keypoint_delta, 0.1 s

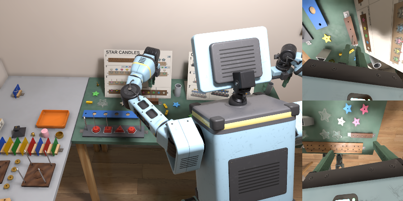R 667 911 1090, 0 100 -1, 97 0 24, 110. L 17 1008 1217, 0 100 0, 51 0 86, 18. Base. Camera 1164, 1 68 73, 100 -1 0

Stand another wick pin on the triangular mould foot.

R500500500 L500514501498499500498499500 B500500500
